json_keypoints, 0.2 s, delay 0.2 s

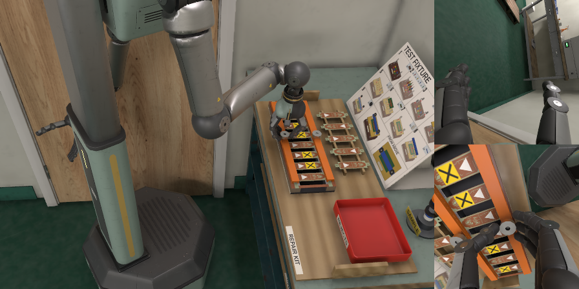R 410 -281 853, -1 -1 -100, -74 67 0, 26, tips 0 -22 145, 23 19 147, 0 22 147, -23 20 147. L -218 254 655, -87 -17 -47, -50 39 77, 126, tips 0 76 145, 23 -74 147, 0 -74 147, -23 -74 147. Base. Camera -353 -1021 1845, 39 58 -71, 85 -53 3
{"right": {"points": [410.5, -280.1, 973.0, 427.0, -296.7, 853.0, 392.5, -265.6, 853.0], "thumb": [0.0, -21.8, 144.8], "index": [23.0, 19.5, 146.5], "middle": [0.0, 22.3, 147.3], "ring": [-23.0, 20.3, 146.6]}, "left": {"points": [-113.7, 274.2, 711.4, -253.9, 282.5, 711.7, -181.5, 225.2, 598.5], "thumb": [0.0, 75.7, 144.9], "index": [23.0, -74.1, 146.5], "middle": [0.0, -74.1, 146.5], "ring": [-23.0, -74.1, 146.5]}, "base": [0.0, 0.0, 0.000]}

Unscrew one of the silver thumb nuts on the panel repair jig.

{"right": {"points": [413.2, -279.9, 972.8, 425.9, -286.7, 852.8, 399.2, -275.5, 852.8], "thumb": [0.0, -8.4, 140.9], "index": [23.0, 12.0, 144.5], "middle": [0.0, 14.0, 144.5], "ring": [-23.0, 13.1, 144.7]}, "left": {"points": [-113.7, 274.4, 711.3, -253.9, 282.7, 711.6, -181.4, 225.3, 598.5]}, "base": [-0.1, 0.0, 0.000]}
